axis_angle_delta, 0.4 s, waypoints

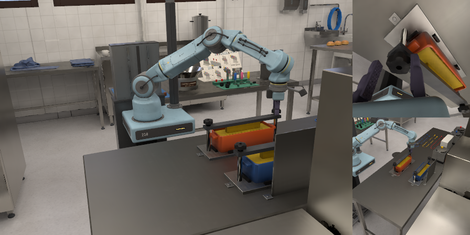R 545 421 135, 0 0 -100, 87 -49 0, 50. Base. Camera 1532 -317 533, -90 29 -33, 32 95 -4

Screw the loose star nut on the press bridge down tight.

position: 0.2 -0.3 2.6; rotation: 0.57 -0.81 0.16 1.8
base: 0.0 0.0 0.0
